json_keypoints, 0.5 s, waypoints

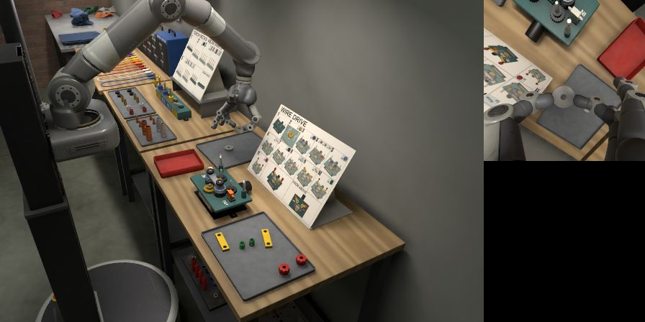R 624 -21 184, -16 -10 -98, -58 81 1, 31, tips 0 -29 158, 30 95 176, 0 25 160, -30 95 176. Base. Camera -6 -1231 863, 40 75 -52, 89 -47 1
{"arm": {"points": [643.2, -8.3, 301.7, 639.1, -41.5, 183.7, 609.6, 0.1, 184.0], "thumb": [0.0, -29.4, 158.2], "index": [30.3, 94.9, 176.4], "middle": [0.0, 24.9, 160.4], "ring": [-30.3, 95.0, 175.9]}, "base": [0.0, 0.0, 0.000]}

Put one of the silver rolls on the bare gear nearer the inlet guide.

{"arm": {"points": [536.4, -110.8, 279.0, 516.5, -132.3, 161.3, 509.0, -96.8, 161.7], "thumb": [0.0, -19.4, 153.2], "index": [30.3, 94.8, 176.5], "middle": [0.0, 9.5, 152.9], "ring": [-30.3, 94.7, 176.1]}, "base": [0.0, -0.1, 0.000]}
